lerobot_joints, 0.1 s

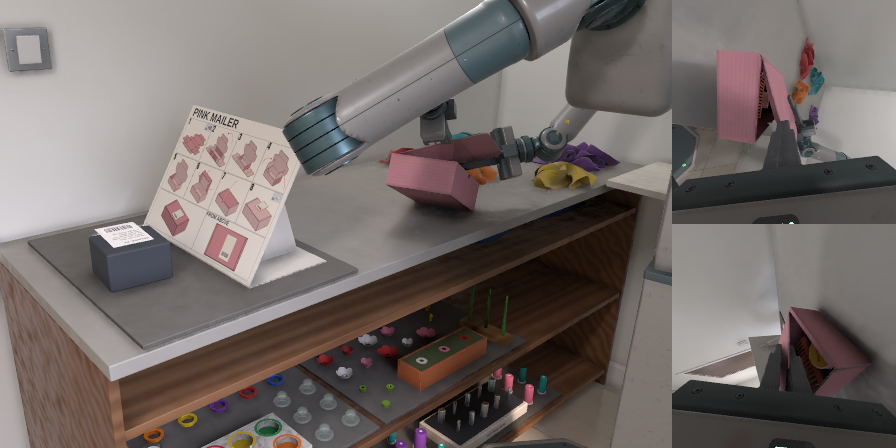R joints 43 65 -105 117 -88 -38 -107, 482 -208 955, 72 66 -20, -42 19 -89, 10. L joints 49 41 -79 136 -137 44 -60, 420 -46 1061, 19 -81 -56, 35 -47 81, 0. Torso joints 874. Base. Camera -246 1227 1381, 57 -74 -35, -79 -61 2
{"right_j1.pos": 42.6, "right_j2.pos": 65.4, "right_j3.pos": -105.5, "right_j4.pos": 116.5, "right_j5.pos": -88.3, "right_j6.pos": -37.7, "right_j7.pos": -106.9, "right_grip.pos": 8, "left_j1.pos": 49.4, "left_j2.pos": 41.2, "left_j3.pos": -78.8, "left_j4.pos": 135.6, "left_j5.pos": -137.1, "left_j6.pos": 44.5, "left_j7.pos": -59.7, "left_grip.pos": 0, "t1.pos": 873.7, "forward.pos": 0.0, "left.pos": 0.0, "turn_left.pos": 0.0}

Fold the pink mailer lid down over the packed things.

{"right_j1.pos": 43.7, "right_j2.pos": 64.7, "right_j3.pos": -104.8, "right_j4.pos": 119.0, "right_j5.pos": -80.1, "right_j6.pos": -33.1, "right_j7.pos": -115.0, "right_grip.pos": 0, "left_j1.pos": 50.9, "left_j2.pos": 28.5, "left_j3.pos": -82.4, "left_j4.pos": 130.6, "left_j5.pos": -139.7, "left_j6.pos": 50.8, "left_j7.pos": -59.6, "left_grip.pos": 0, "t1.pos": 872.1, "forward.pos": 0.1, "left.pos": 0.1, "turn_left.pos": 0.1}
